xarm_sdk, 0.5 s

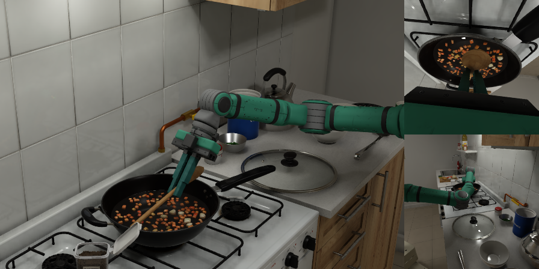R 165 727 120, -41 47 -78, -75 -66 0, 10. Camera -1392 945 983, 90 -17 -40, -17 -98 2
arm.set_servo_cartesian([165.0, 727.3, 120.5, -179.8, 39.0, -48.6])
arm.set_gripper_position(65)

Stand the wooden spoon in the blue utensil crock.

arm.set_servo_cartesian([195.7, 695.8, 204.4, -168.9, 39.4, -39.9])
arm.set_gripper_position(0)
